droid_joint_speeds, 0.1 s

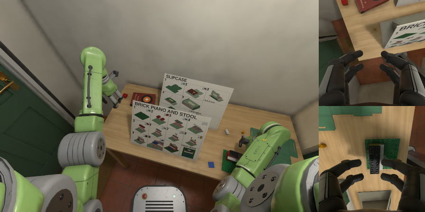R joints 46 -25 58 66 138 123 -69, 328 -455 100, 0 0 -100, -94 34 0, 40, tips 18 -29 132, 18 27 131, -18 28 130, -18 -27 130. L joints 5 -9 96 25 59 -146 114, 521 237 306, 0 0 -100, -49 -87 0, 41, tips 19 28 146, 18 -29 147, -18 -28 146, -18 28 146. Torso joints 827. Base. Head 0 55. Camera 104 -1 863, 57 0 -82, 0 -100 0

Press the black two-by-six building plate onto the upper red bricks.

[0.03, 0.00, -0.10, 0.01, 0.08, -0.13, 0.05, 0.81, 0.000, 0.050, -0.002, 0.000, -0.030, 0.000, 0.000, -0.041, 0.001, 0.000, 0.031, 0.000, 0.00, 0.00, 0.00, 0.00, 0.00, 0.00, 0.00, 0.67, 0.000, 0.000, 0.000, 0.000, 0.000, 0.000, 0.000, 0.000, 0.000, 0.000, 0.000, 0.000, 0.000, 0.000, 0.000, 0.00, 0.00, 0.00]
